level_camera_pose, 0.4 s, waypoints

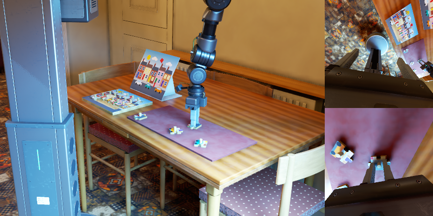R 140 614 1511, 0 100 0, 42 0 91, 22. L -440 163 1730, 0 100 0, 100 0 -5, 110. Base. Camera 1420, 0 34 94, 100 -1 0
R535654628500600500542500591022 L390541683500600500600500495110 B500500500

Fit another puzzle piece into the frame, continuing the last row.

R535654628500600500542500591000
